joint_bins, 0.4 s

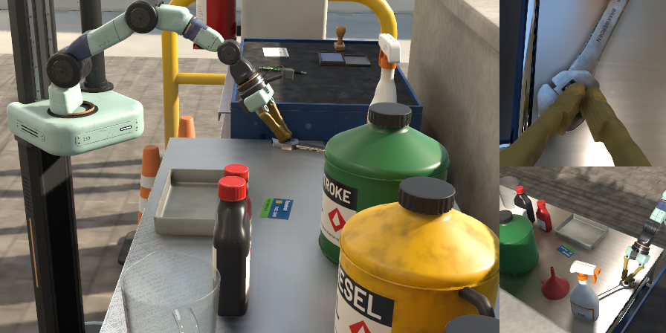R joints -40 47 73 -7 26 12, 450 310 930, 47 32 -82, 56 -83 -1, 0. Torso joints 703. Camera 1542 -842 1517, -67 64 -39, 69 73 2

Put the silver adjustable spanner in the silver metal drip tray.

132 99 174 103 127 171 1 128
